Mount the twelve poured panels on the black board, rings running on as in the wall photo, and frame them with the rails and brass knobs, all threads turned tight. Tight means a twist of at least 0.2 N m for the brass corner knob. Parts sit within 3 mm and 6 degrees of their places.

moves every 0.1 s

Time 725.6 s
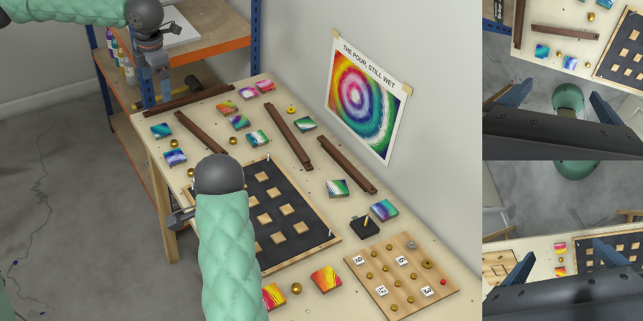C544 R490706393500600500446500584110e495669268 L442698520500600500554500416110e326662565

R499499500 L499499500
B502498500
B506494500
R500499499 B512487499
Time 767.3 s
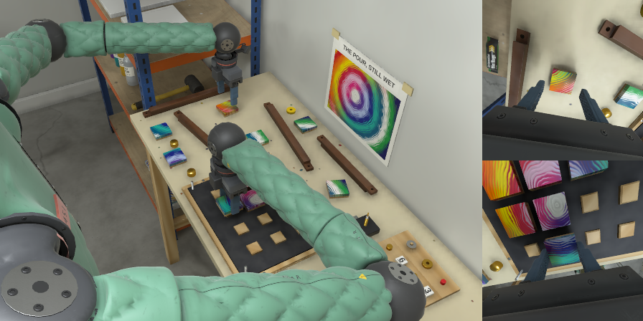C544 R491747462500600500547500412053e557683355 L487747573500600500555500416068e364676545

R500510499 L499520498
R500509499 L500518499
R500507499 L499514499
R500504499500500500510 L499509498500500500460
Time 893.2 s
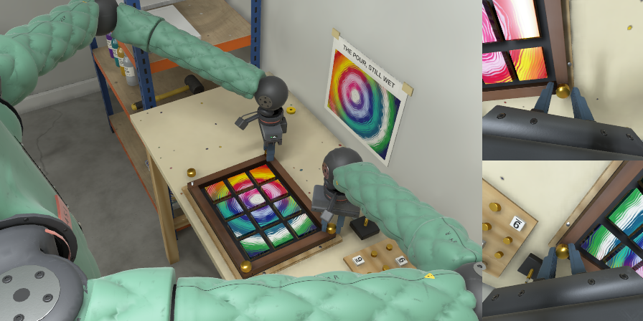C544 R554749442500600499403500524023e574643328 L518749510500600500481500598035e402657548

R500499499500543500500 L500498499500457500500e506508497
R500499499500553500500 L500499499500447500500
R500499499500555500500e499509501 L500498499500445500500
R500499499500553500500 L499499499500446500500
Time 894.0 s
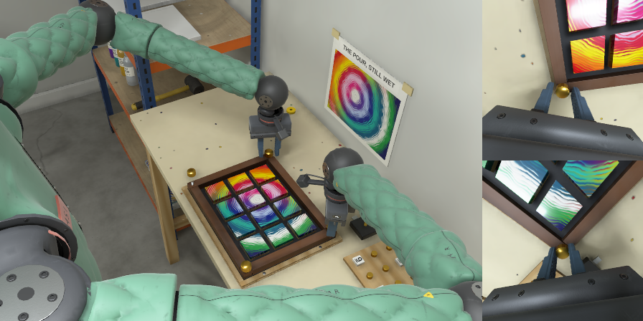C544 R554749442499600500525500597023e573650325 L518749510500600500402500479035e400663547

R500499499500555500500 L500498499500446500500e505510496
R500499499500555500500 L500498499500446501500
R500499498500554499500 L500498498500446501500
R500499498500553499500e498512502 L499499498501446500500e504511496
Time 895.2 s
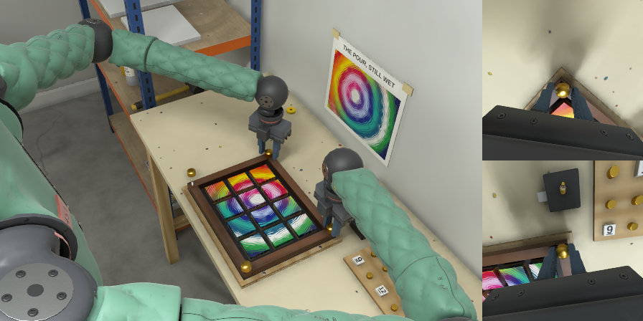C544 R554749442500600500541500409023e570665320 L518749510500600499589500454035e397675544

R499499499500557500500e496514503 L500498499501443500500
R499499499500557500500 L499498499500443500500
R499499499500557500500 L499498499500443500500e503513494
R499499499500556500500 L500499499500443500500
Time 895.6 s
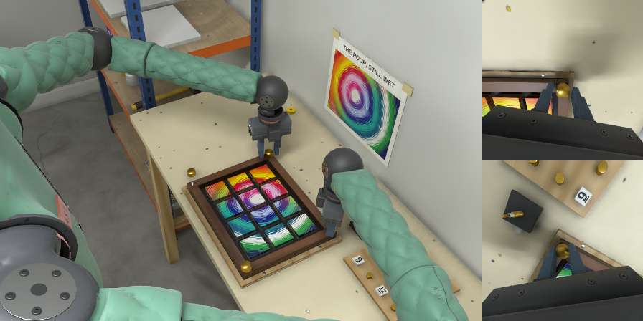C544 R554749442500600500458500409023e569670319 L518749511500600500593500537035e396680542

R499499499500553500500 L500498499500447500500
R499499499500533500500 L499499498500467500500
R499499499500512500500 L500498499501488500500
L500498499
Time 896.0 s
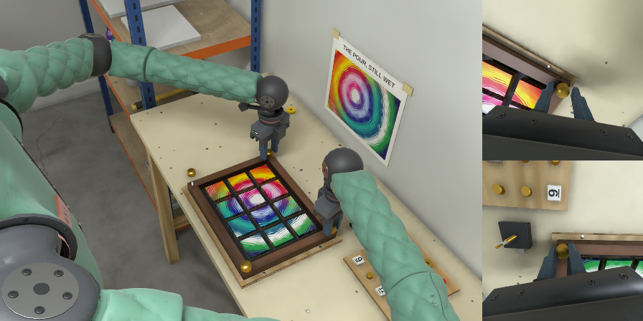C544 R554749442500600499426500433023e567675318 L518749511500600500571500571035e395684541

hold
R499499499500500500512 L499499499500501500465
hold
hold
hold
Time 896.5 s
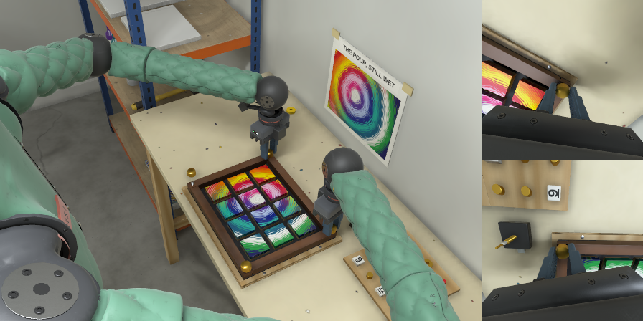C544 R554749442500600499426500433023e567675318 L518749511500600500571500570025e395684541

hold
hold
R500498499501496500500 L500498499500504500500e507498500
R500498498501476500500 L500498499500523500500e507494502
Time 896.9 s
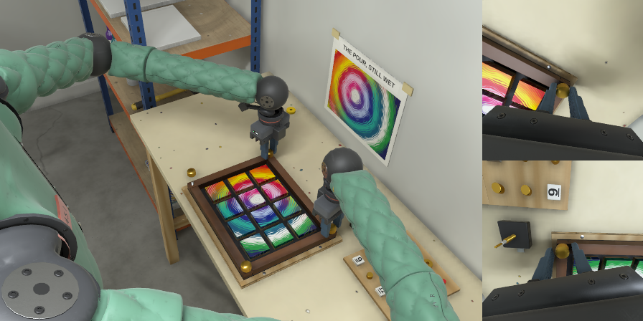C544 R554750442500600500427500431035e567675318 L518749511500600500573500569024e395683541

R500499498500455500500e504487507 L500498499500544500500
R500499499500445500500 L500498499500555500500
R500498500500443500500 L499498499500558500500
R499499499500443500500 L499498499500557500500e508490503
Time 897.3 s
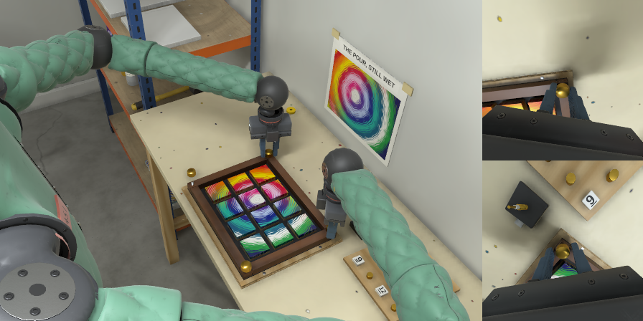C544 R554750442500600500493500400035e569669319 L518749511500600500600500502024e396679543

R500498499500442500500 L500498499500557500500
R499498498500442500500e503488508 L500498498500558500500
R500498498500444500500 L500498498500557500500
R500498499500444500500 L500498499500556500500e508490502
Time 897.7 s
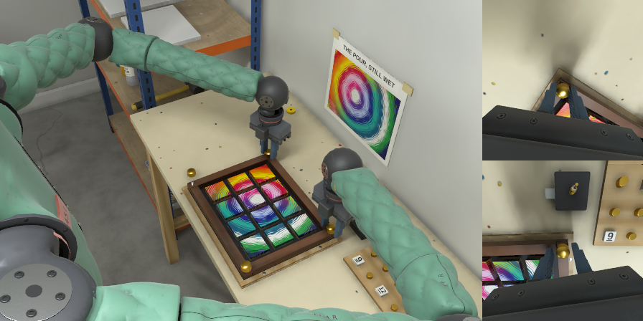C544 R554749442500600500571500429035e571663321 L518749511500600500567500426024e397674544

R499499499500445500500 L499498499500555500500
R499498499501445500500e502489508 L499498499500555500500
R500499498500446501500 L499498499500554500500
R500497499500445500500 L500498498500555500500
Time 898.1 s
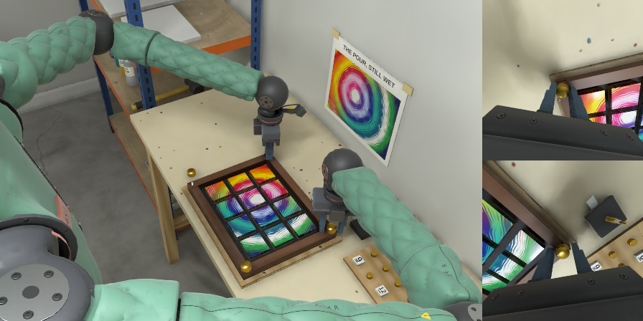C544 R554749442500600500600500503035e572657322 L518749511500600500492500400024e398669546

R499499499500446500500 L500498498500554500500e510493500
R500498499500446500500 L500498498500555500500
R500499498500445500500 L499498499500555500500
R499499498500445500500e501492509 L499498499500555500500e509494500
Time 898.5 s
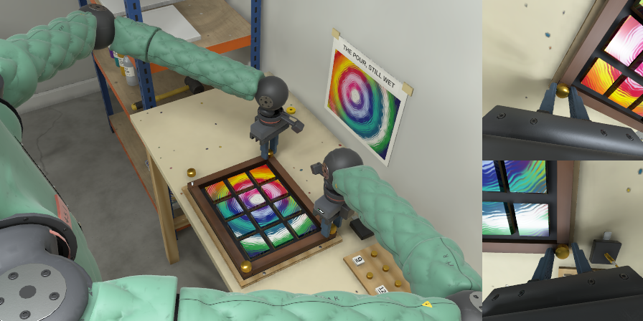C544 R554750442500600500566500575035e573653324 L518749511500600500422500438024e400666547

R499498498500446500500 L499498499500554500500
R499498499500446501500 L499498499500554500500
R499499499500446501500 L500498499500554500500e509493500
R500498499500446500500 L500498498500554500500
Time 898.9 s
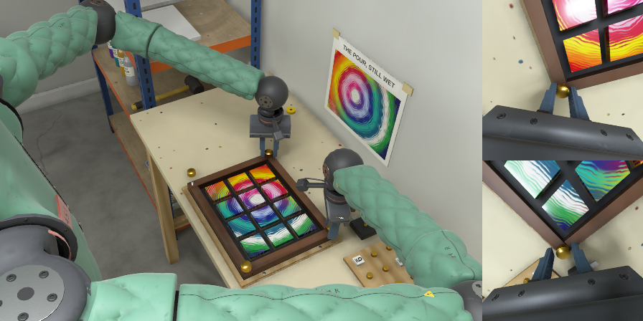C544 R554750442499600500492500600035e573649325 L518749511500600500401500513024e401662547

R500498499500445500500 L500498498500555500500
R499499499500446500500e500494510 L499498499500554500500
R500499499500446500500 L499498499500554500500e511494499
R500498499500446500500 L499498499500554500500
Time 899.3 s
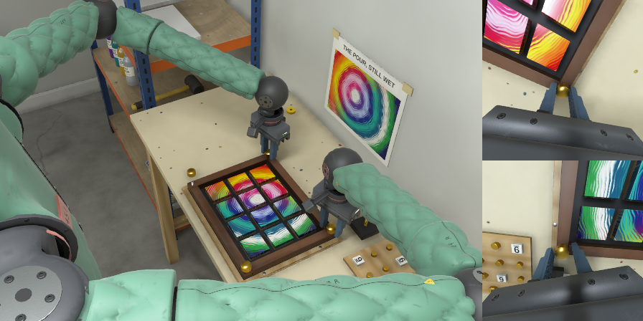C544 R554750443500600500422500562035e574645327 L518749511500600500442500581024e402658548

R500499498500450500500 L500498499500550500500
R499498498500468500500 L500498499500532500500
R499498498500488500500 L500498499500512500500
hold
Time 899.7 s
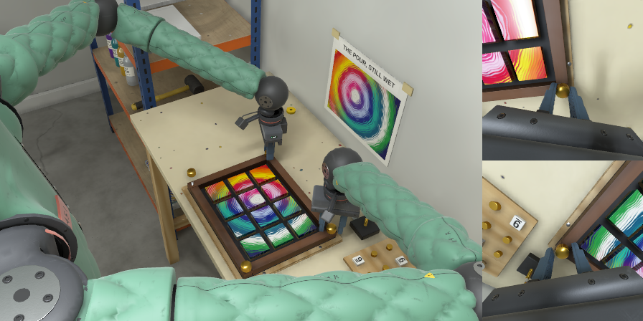C544 R554749442500600499402500518035e574643328 L518749511500600500486500599024e402657548

R500499499
R500499499500500500465 L499498499500500500511
hold
hold
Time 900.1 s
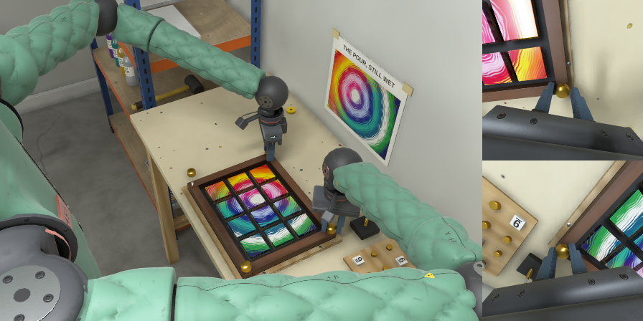C544 R554750442500600499402500518024e574643328 L518749511500600500487500599035e402657548

hold
R500498499501504500500 L500498498500496500500
R500498499501523500500 L500498498501478500500e506504498
R500498499500543500500 L500499498501458500500
